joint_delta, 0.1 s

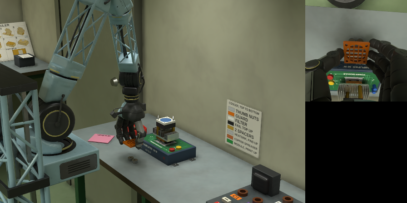R joints 9 22 27 138 -25 24 -48, 475 112 95, 1 0 -100, 5 100 0, 56, tips 0 -41 176, 30 38 178, 0 39 178, -30 38 178. Torso joints 546. Camera -611 -1433 896, 58 75 -32, 79 -61 0

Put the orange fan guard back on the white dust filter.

R562451561475571573429485t500508499i500496499m500496499r500496499
